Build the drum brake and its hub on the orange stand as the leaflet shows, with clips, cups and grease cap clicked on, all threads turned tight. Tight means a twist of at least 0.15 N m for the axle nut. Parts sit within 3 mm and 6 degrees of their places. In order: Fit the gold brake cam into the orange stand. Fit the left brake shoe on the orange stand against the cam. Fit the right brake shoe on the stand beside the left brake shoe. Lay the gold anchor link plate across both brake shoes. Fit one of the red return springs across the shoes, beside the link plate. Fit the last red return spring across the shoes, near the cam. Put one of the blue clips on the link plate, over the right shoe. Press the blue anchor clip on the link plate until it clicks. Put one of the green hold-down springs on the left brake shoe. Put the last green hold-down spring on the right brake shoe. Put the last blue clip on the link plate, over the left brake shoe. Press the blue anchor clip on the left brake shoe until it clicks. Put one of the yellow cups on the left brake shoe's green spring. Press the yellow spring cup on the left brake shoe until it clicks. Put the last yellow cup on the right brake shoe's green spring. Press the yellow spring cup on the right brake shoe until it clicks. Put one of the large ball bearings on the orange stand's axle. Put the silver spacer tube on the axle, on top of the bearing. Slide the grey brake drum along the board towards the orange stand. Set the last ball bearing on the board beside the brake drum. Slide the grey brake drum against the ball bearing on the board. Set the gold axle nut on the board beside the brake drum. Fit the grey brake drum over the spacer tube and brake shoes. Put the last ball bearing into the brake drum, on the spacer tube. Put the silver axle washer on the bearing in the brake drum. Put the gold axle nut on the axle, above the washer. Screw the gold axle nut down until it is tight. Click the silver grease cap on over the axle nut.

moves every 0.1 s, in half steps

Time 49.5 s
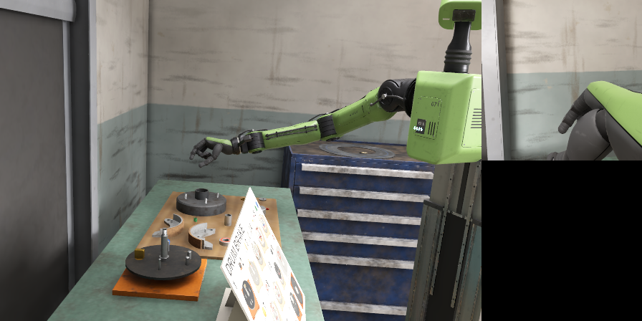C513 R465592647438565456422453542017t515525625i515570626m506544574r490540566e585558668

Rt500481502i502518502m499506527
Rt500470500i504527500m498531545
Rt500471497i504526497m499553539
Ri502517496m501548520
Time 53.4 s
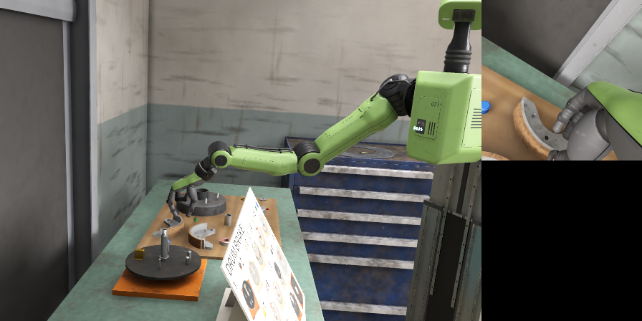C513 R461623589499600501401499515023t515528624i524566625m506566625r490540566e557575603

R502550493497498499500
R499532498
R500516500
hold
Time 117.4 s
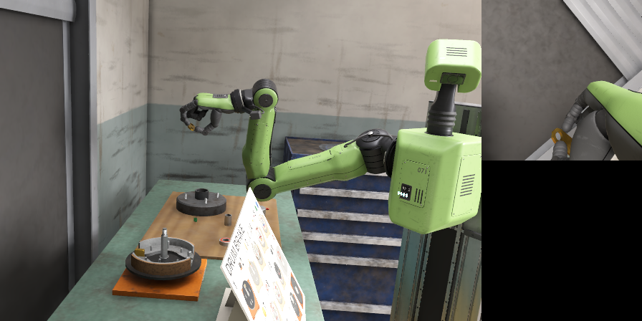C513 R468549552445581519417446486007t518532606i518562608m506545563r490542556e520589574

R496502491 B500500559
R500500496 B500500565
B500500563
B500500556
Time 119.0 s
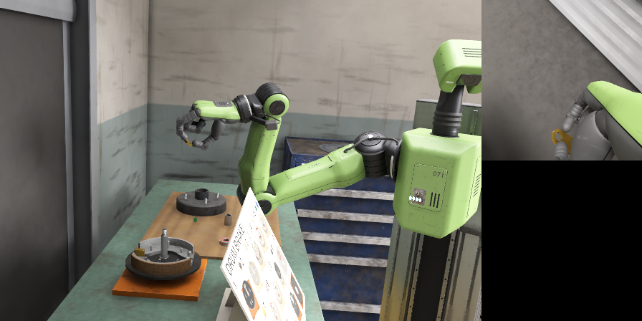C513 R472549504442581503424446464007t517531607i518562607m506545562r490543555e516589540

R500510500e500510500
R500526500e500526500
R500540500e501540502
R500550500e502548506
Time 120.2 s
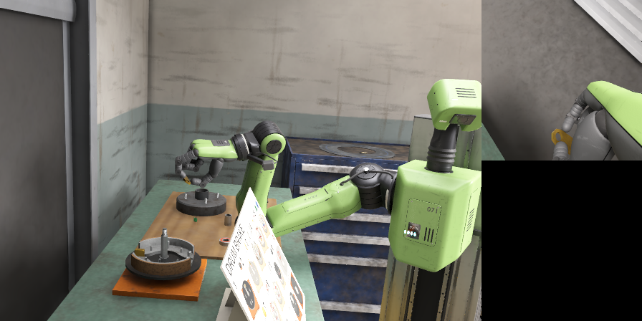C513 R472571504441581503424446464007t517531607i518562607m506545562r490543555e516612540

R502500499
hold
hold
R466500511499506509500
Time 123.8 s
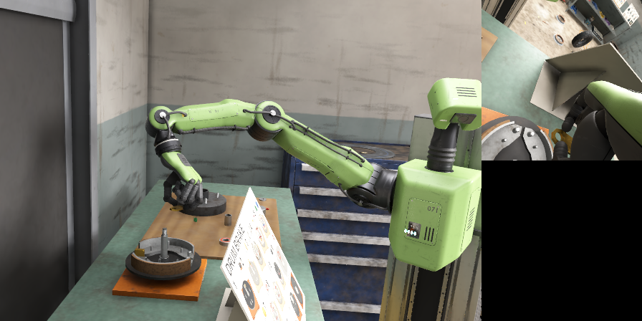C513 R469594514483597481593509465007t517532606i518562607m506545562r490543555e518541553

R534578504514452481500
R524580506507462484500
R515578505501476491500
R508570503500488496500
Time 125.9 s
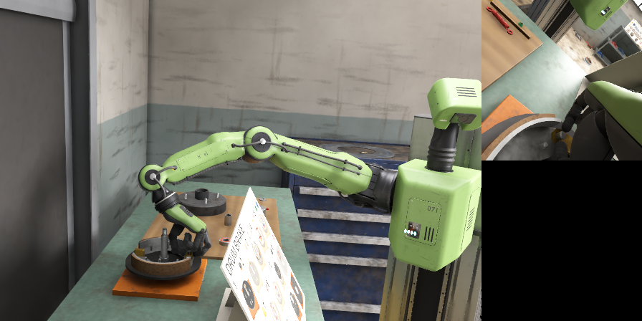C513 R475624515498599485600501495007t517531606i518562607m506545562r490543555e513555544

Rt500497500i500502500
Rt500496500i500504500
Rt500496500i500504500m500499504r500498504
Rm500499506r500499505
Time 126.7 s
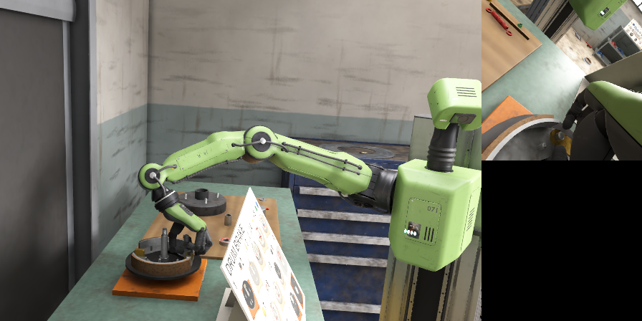C513 R475622515498599485600501495014t517526606i518567607m506544572r490541564e513554544

R502440499499506498500
R502430499t500503500i500498500
R500436500500502500500
R500450500i500498500
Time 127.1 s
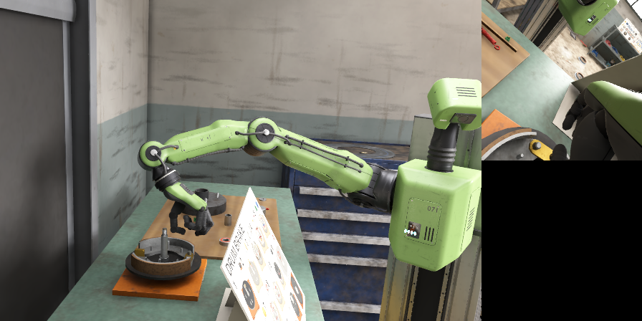C513 R475609515499599484600500492011t518528606i518566607m506543574r490540566e515549545

R501472502i500498499
Ri500499500
Rt500501499i500498499
Rt500499500i500500501
R502500499t500500501
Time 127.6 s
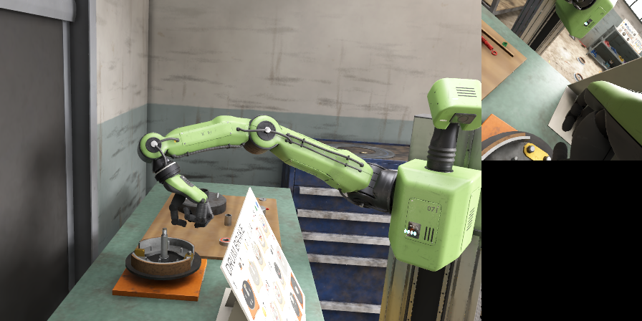C513 R475605515499599484600500492009t517530606i518564607m506543574r490540566e515548546

hold
R500498500
R500494500
R502486499e500490500
R502478499e500480500
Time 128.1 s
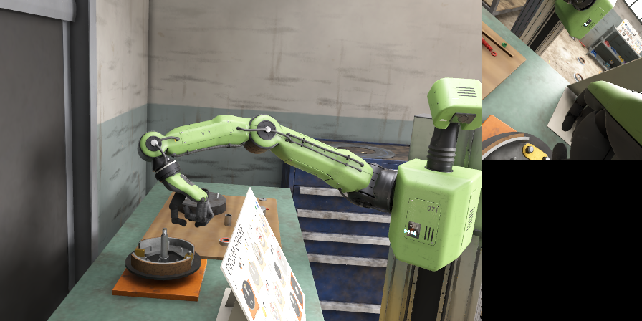C513 R475604515499599484600500492009t517530607i518564608m506543574r490540566e516547545

R500472500e499472498
R500468500e499466498
R500464500e500462500
R502458499e500460500
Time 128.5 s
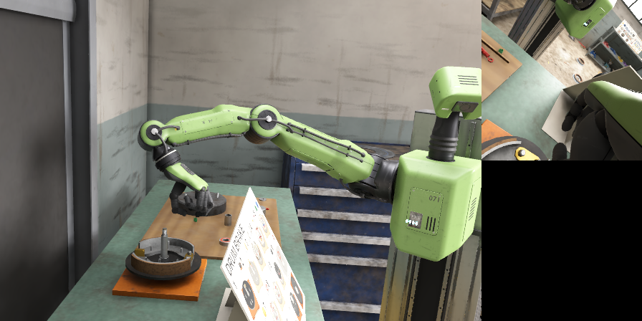C513 R475597515499599484600500492009t517530607i518564608m506543574r490540566e516540545

R500450500e502458499
R500452500e502458499
R500456500e500458500
R502458499e500458500
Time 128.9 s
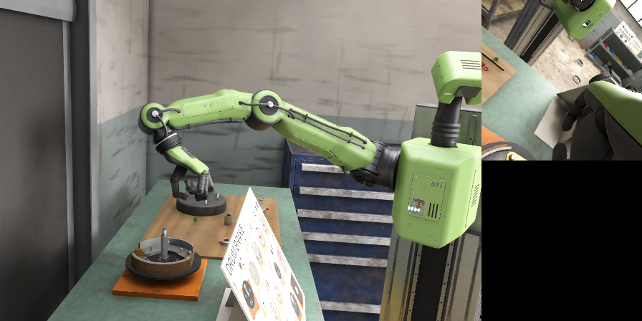C513 R475588515498599484600500492009t517530607i518564608m506543574r490540566e516531545

R502462499e500460500
R500462500e500462500
R500460500e500462500
R500460500e500462500
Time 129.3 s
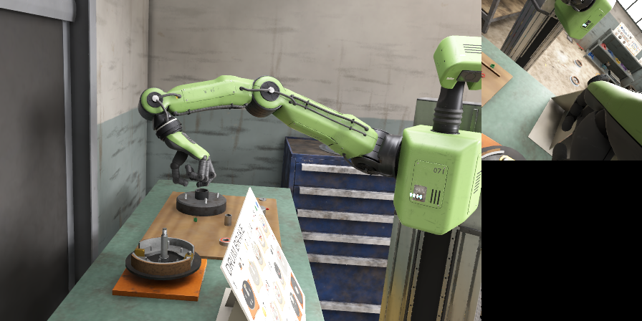C513 R475578515499599484600500492009t517530607i518564608m506543574r490540566e516522545

R500462500e500462500
R500464500e500462500
R502460499e500460500
R502464499e500462500
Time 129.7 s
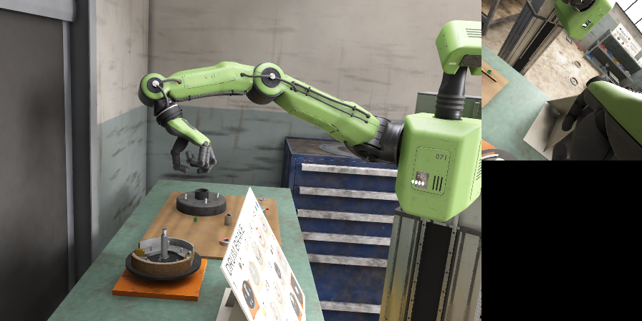C513 R475569515499599484600500492009t517530607i518564608m506543574r490540566e516514545

R500464500e500462500
R500460500e500460500
R500456500e500458500
R500458500e500460500
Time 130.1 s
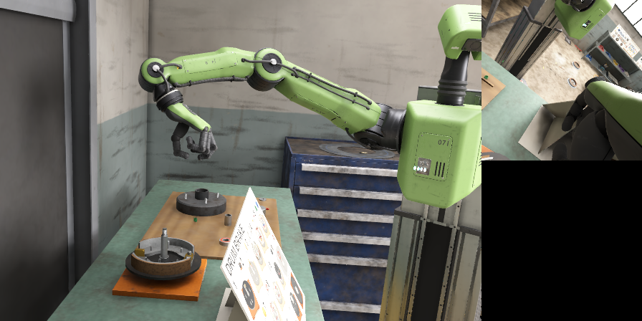C513 R475562515499599484600500492009t517530607i518564608m506543574r490540566e516505545

R502460499e500460500
R502462499e500460500
R500462500e500460500
R500458500e499460498
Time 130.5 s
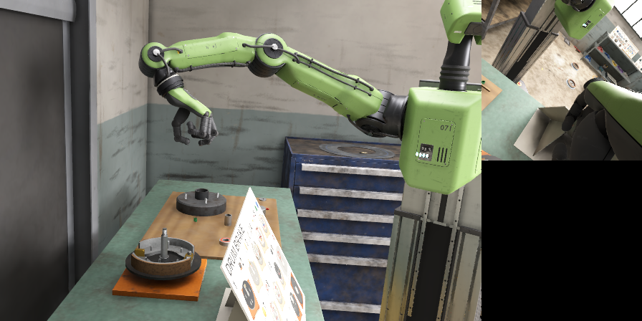C513 R475552515499599484600500492009t517530607i518564608m506543574r490540566e516496545

R500458500e500460500
R500458500e500460500
R500462500e500460500
R502460499e500460500
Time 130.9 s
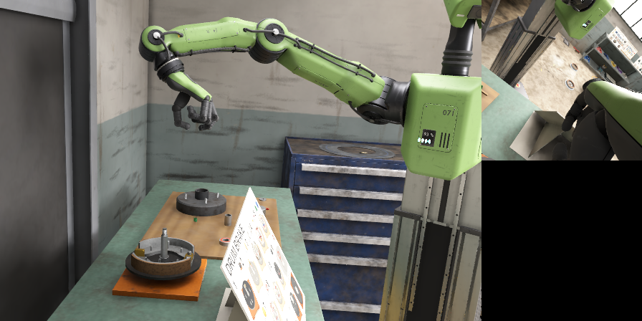C513 R475543515498599484600500492009t517530607i518564608m506543574r490540566e516488545

R502460499e500460500
R500462500e500462500
R500462500e500462500
R500462500e500462500
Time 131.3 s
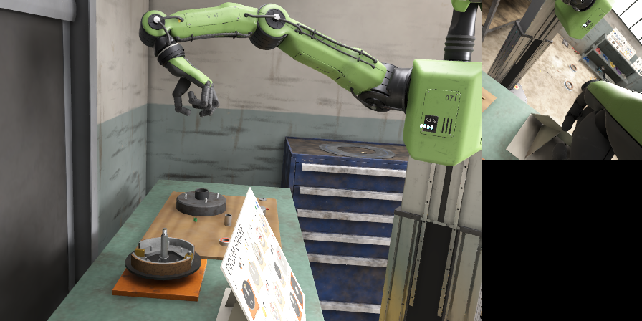C513 R475534515499599484600500492009t517530607i518564608m506543574r490540566e516479545

R500460500e500460500
R502458499e500458500
R502460499e500460500
R500460500e500462500
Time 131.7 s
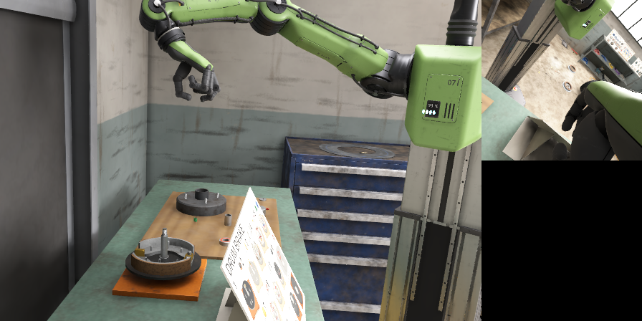C513 R475527515499599484600500492009t517530607i518564608m506543574r490540566e516470545

R500460500e500462500
R500462500e500462500
R502464499e500462500
R502464499e500462500
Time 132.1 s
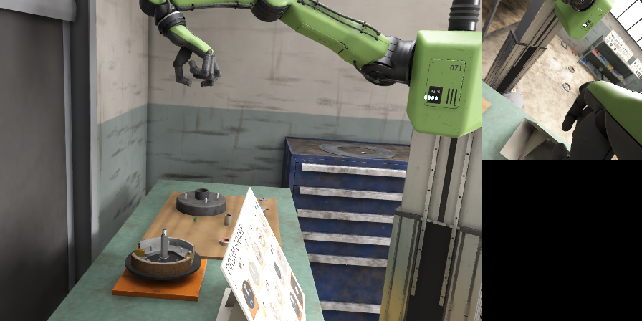C513 R475517515499599484600500492009t517530607i518564608m506543574r490540566e516462545

R500462500e500462500
R500464500e500462500
R500472500e498464501
R500480500e498472501
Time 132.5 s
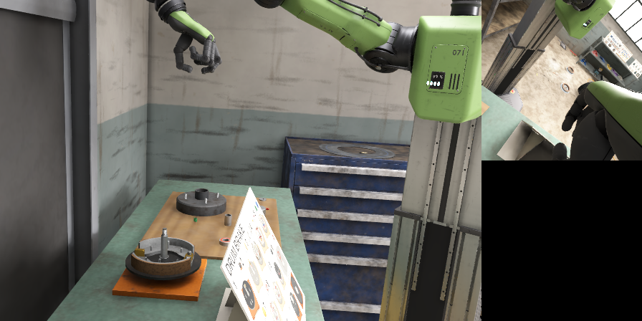C513 R475510515499599484600500492009t517530607i518564608m506543574r490540566e516454545

R500486500e500484500
R502492499e502492499
hold
hold
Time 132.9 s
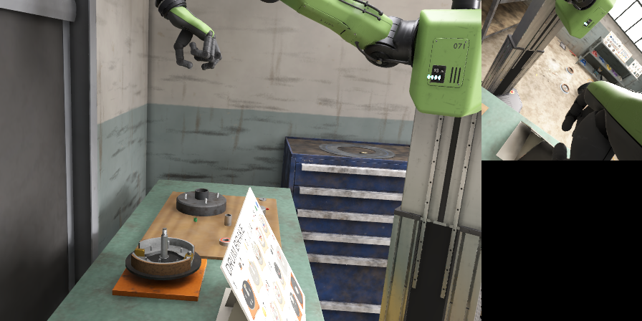C513 R475508515499599484600500492009t517530607i518564608m506543574r490540566e516451545

hold
B500500496
B500500484
B500500468
R498498507 B500500454
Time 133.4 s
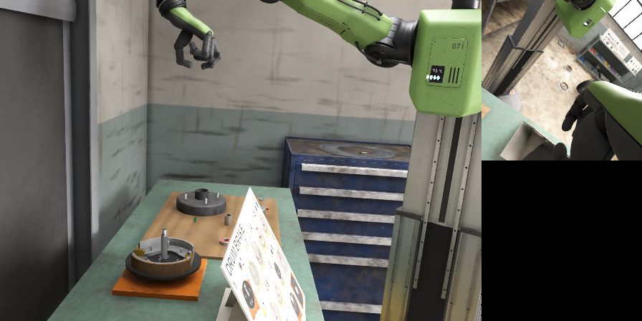C513 R474508522498599485599500487009t517530607i518564608m506543574r490540566e516451551

B500500443
R500500506500502500500 B500500435
B500500430
R502498499500500500500 B500500428
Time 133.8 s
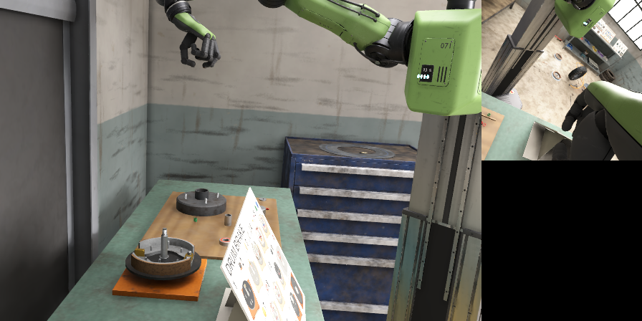C513 R472508550496599485595500470009t517530607i518564608m506543574r490540566e520452574

R502498499 B500500431
B500500438
B500500448
B500500460
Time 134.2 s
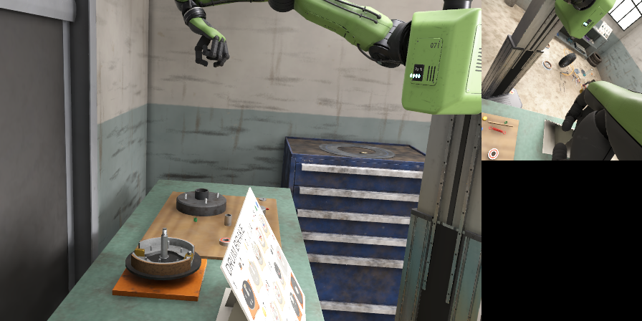C513 R478508586492599486587500450009t517530607i518564608m506543574r490540566e528452596

R500498494 B500500475
B500500490
R499500492
hold
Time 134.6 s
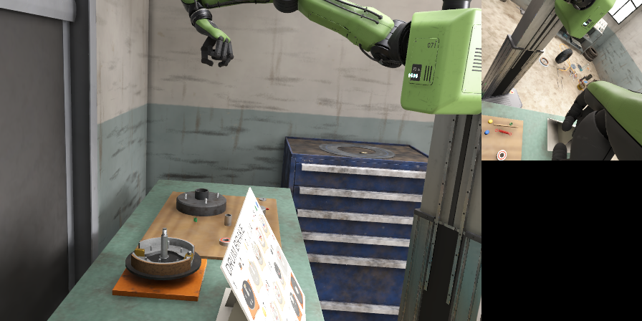C513 R480508593492599487584500446009t517530607i518564608m506543574r490540566e530451601

hold
hold
hold
R492524518501518504500
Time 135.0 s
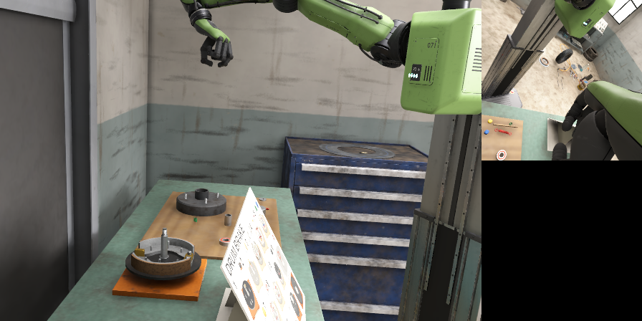C513 R480508592492599487585500447009t517530607i518564608m506543574r490540566e530451601

R484550536502536506500
R482564548502544506500
R480566553503548507500
R483570554500554506500
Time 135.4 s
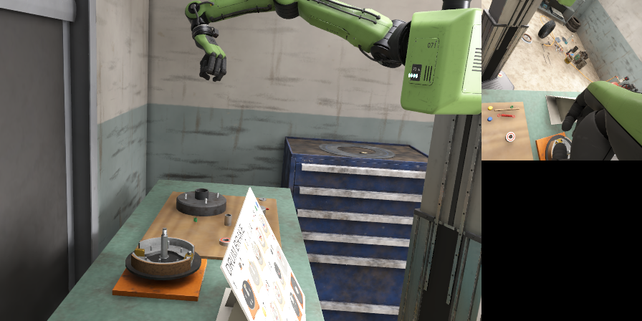C513 R476521602484598493564505423009t517530607i518564608m506543574r490540566e533456611

R485574553500558506500
R487574555500558504500
R489572554500558504500
R491572553499560503500
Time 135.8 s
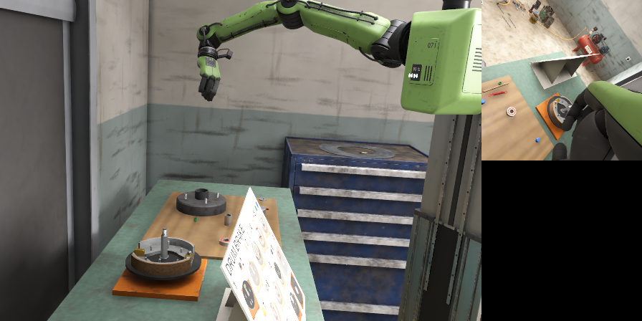C513 R473537614480598501525506403009t517530607i518564608m506543574r490540566e538462623

R495572552496560501500
R500570549494558502500
R504568548494558500500
R506568547494558500500
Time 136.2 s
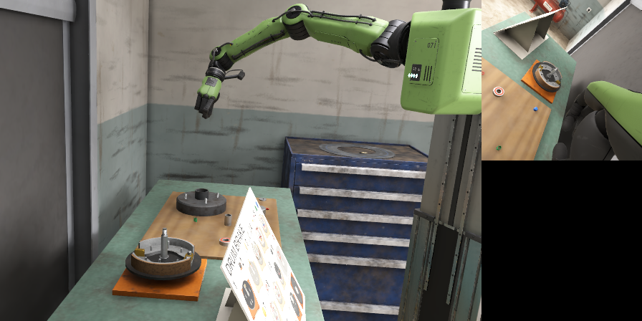C513 R473551624481598505486502401009t517530607i518564608m506543574r490540566e545470633

R508568546494558500500
R511566545491558499500
R517564543491558499500
R521564541489558500500
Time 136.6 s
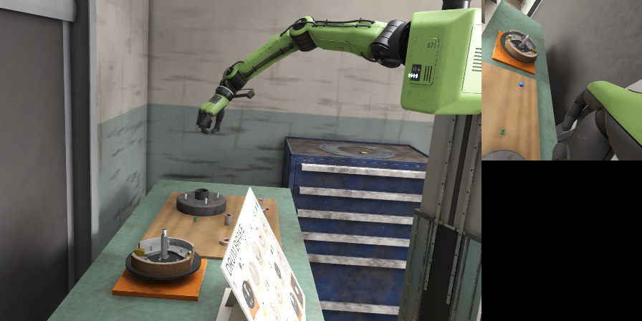C513 R476568636485599507440497420009t517530607i518564608m506543574r490540566e553479642

R522562541489558500500
R525562537489556500500
R531562535489556500500
R535562534489558500500
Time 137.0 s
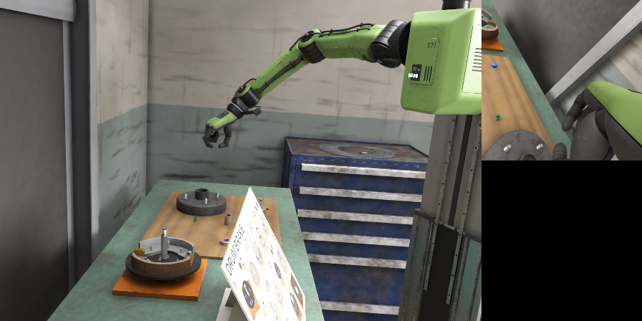C513 R481580643488599505414492449009t517530607i518564608m506543574r490540566e562488648

R537558533487558501500
R540556530487556501500
R544556525487556501500
R548556524487558501500
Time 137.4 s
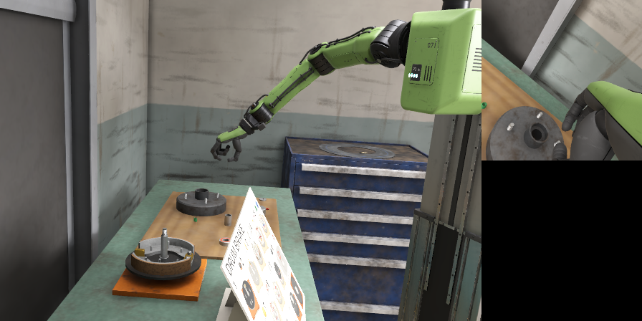C513 R491594651489599499401489497009t517530607i518564608m506543574r490540566e572498651

R551554521488558503500
R554554517488558503500
R557552514488556503500
R563550512490556502500
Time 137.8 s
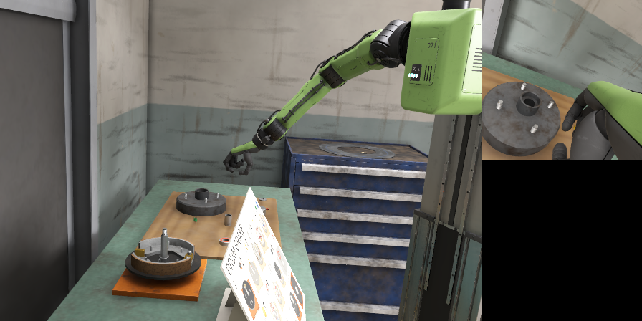C513 R502606655486599495409489541009t517530607i518564608m506543574r490540566e582509652

R566550508490558502500
R570550503490558502500
R572548497490558502500
R574548492492558501500
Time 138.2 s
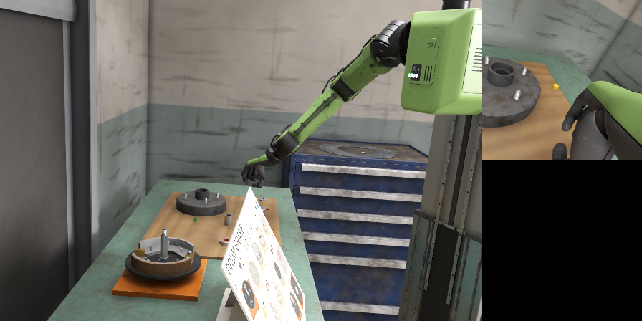C513 R517617656482598494436493576009t517530607i518564608m506543574r490540566e593520650

R573548488494556500500
R561544487496546500500
R544538485497534499500
R522524491497520499500
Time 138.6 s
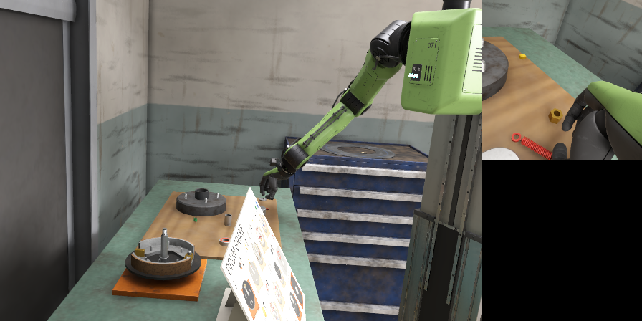C513 R529626653480598497464496593009t517530607i518564608m506543574r490540566e602531645

hold
R502502499
hold
hold
hold
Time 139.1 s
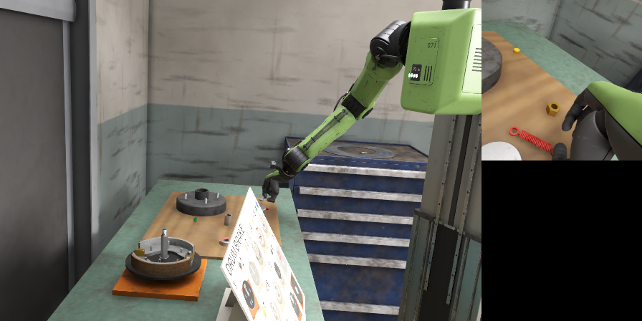C513 R531628653480598497469497595009t517530607i518564608m506543574r490540566e602533644

R490524495499500498500
R481548495498502494500
R483548494
R492532497497502497500
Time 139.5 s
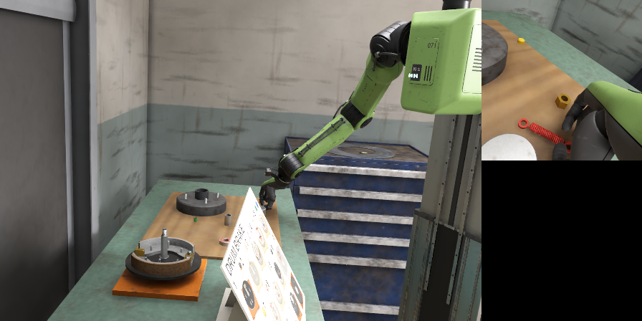C513 R528635652483598496470499595009t517530607i518564608m506543574r490540566e601541637

R500516500
hold
Rt500499500
Rt500504500i500496500
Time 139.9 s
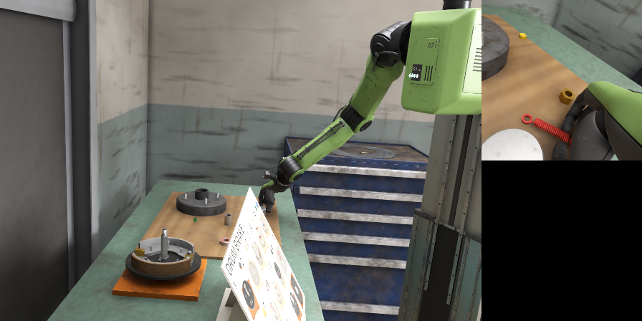C513 R528637651483598495471500596009t518530606i518564608m506543574r490540566e600542636

Ri500495500
hold
Rt500502500i501495500
Rt500502500
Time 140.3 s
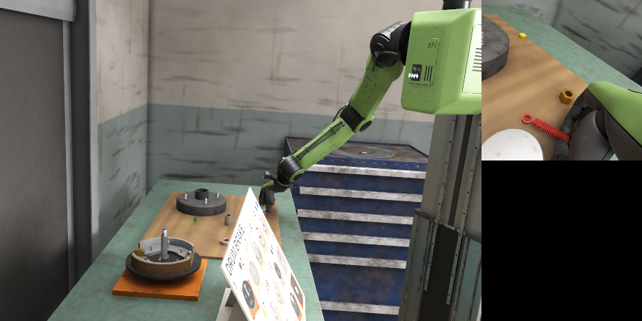C513 R528637651483598495471500596003t518534606i518560608m506543574r490540566e600542636

hold
Rt500499499i500499499
Rt500502498i500496498m500500498r500500498
Rt500506497i501494496m500500497r500500497
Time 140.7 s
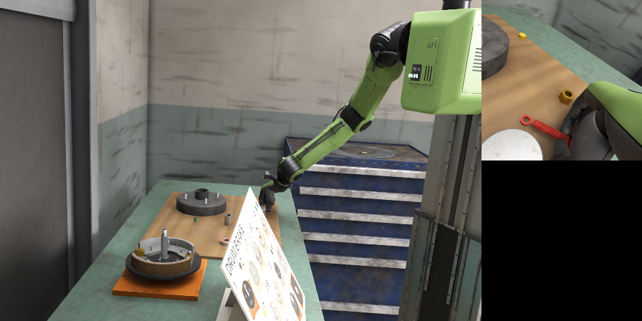C513 R528637652483598495471500596002t518534606i519557608m506543574r490540566e600542636

Ri501494497m500500497r500500497
Rt500507497i501493497m500500497r500500497
Rt501504499i501496499m500500497r500500497
Rt500502500i500498500m500500497r500500497
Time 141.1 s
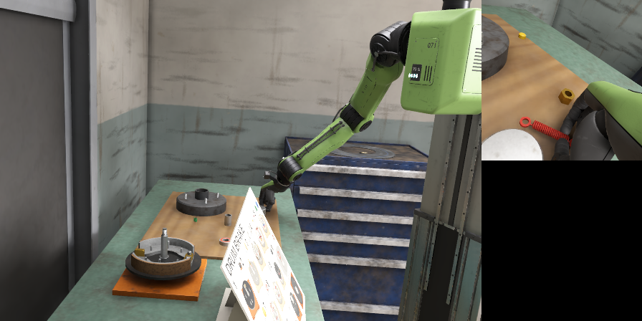C513 R528638652483598495471500596000t518535605i519556607m507543569r490540561e600542636

Rm500500497r500501497
Ri500497499m500500497
Rt501503499m500501498r500501499
hold
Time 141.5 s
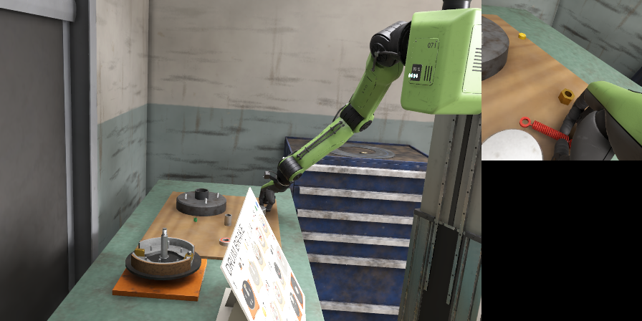C513 R528637652483598495471500596001t518535606i519556608m507544566r490541558e600542636

R500490500500498500500
R500472500503494501500
R497446510506492504500
R491418527512496508500
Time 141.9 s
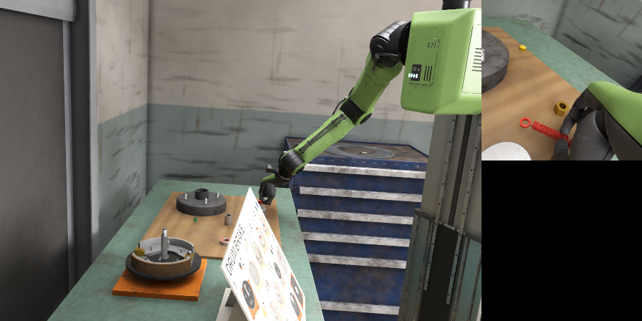C513 R528629654481598498467496594001t518535606i518557608m507544566r490541558e601537641

R475414514516494507500
R452426476517488500500i501496498m500500499r500501499
R435456440512484493500t501504498i501496497
R429492414506482487500t501505497i501495497m500500498r500501499
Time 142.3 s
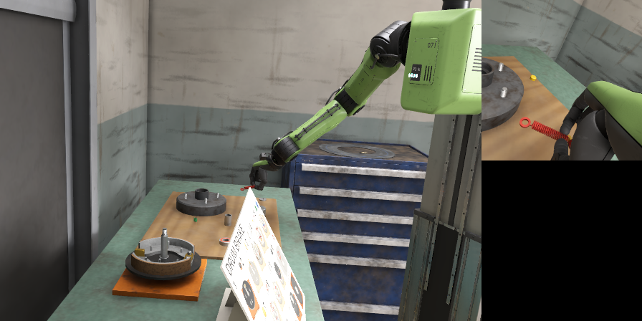C513 R517616647482598506458487590001t518535606i519556607m507544565r490542557e595530645

R433516402498480484500i501496498m500501498r500501499
R435522396494478485500t500503499i500498499m500500499
R439522395492478486500i500497499
R443518394490476487500t500502499m500500501r500499501
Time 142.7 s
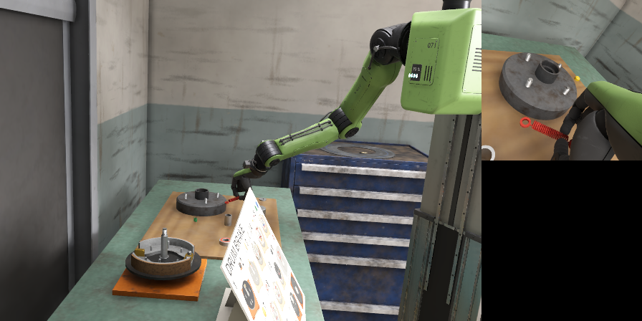C513 R504621624494600500443497582001t518535606i518557608m507545563r490543556e589547629

R447512392489476489500t500503499
R448506389490474491500m500500501
R448500389490474491500
R450496389491474493500
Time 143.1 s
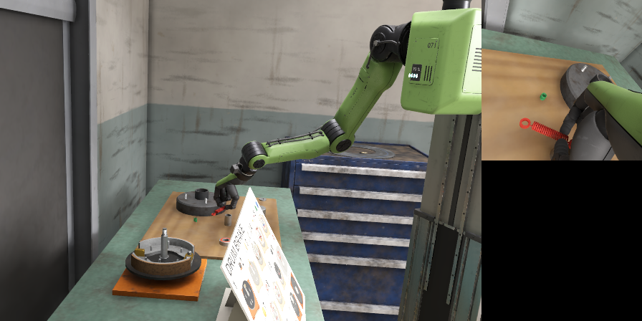C513 R492622600502600492429507570001t518534606i518556608m507545564r490542557e580556612

R452490388491472495500m500500501
R452484388490472497500
R453478387491472499500
R456474388493470498500
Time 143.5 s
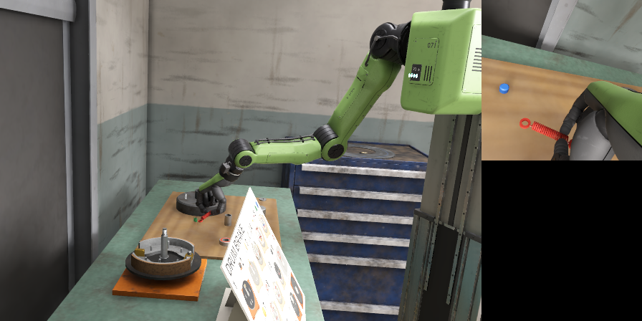C513 R482618575507599487416513552001t518534606i518556608m507545565r490542557e571560596

R459468389493470498500
R460464389494470500500
R464460392494472502500
R469458398494474502500
